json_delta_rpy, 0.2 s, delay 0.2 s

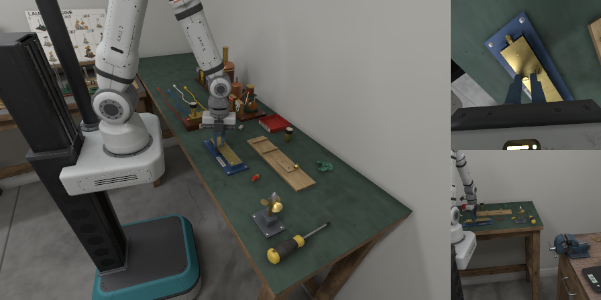R 373 -55 924, 0 0 -100, 96 -29 0, 14. Camera 199 -725 1426, 23 76 -61, 96 -26 3

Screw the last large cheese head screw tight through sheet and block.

{"arm": {"rotation": {"roll": 0.0, "pitch": 0.0, "yaw": 25.5}}}
